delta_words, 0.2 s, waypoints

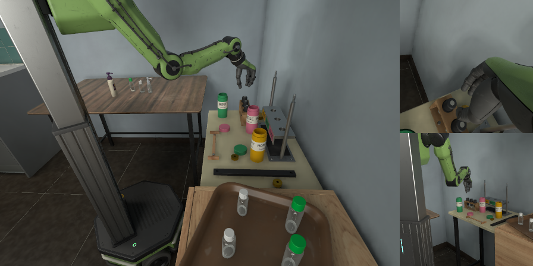R 197 348 949, -1 100 0, 85 1 53, 32, tips 16 24 124, 23 71 125, 6 71 125, -10 40 66. Base. Camera 1292, -3 55 84, 100 6 0

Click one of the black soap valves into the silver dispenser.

R right 11 down 23 away 8 tipaway 0 open 6t499496501i500502501m500502501r500500501
